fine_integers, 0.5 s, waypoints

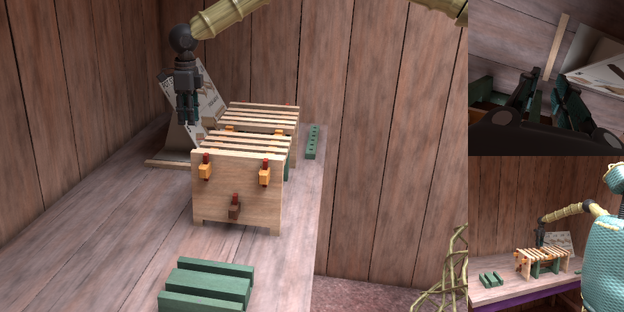R 951 -197 182, -2 0 -100, -4 -100 0, 31. Base. Camera 610 1067 621, 14 -91 -40, -99 -16 0
95092,-19699,18237,-31389,583,335,3139,0,0,0

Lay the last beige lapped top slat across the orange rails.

98260,-20112,7189,-31418,577,122,3139,8,0,4
